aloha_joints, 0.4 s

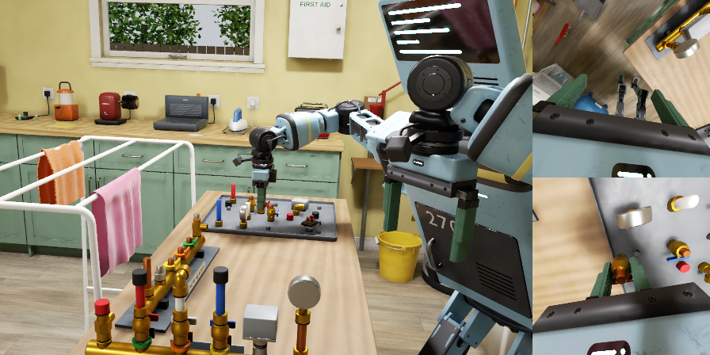R joints 90 114 -73 110 -83 77 33, 272 -616 102, -1 0 -100, -60 -80 0, 30. L joints 133 39 -72 96 -75 115 -118, 487 209 323, 0 0 -100, 0 -100 0, 110. Torso joints 385. Base. Camera 984 629 556, -49 -84 -25, -87 50 4
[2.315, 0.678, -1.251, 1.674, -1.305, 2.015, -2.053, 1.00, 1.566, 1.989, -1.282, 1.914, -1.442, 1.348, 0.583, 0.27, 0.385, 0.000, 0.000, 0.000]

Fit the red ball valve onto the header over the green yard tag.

[2.315, 0.679, -1.251, 1.675, -1.305, 2.015, -2.054, 1.00, 1.544, 1.744, -1.043, 1.831, -1.484, 1.558, 0.762, 0.16, 0.385, 0.000, 0.000, 0.000]
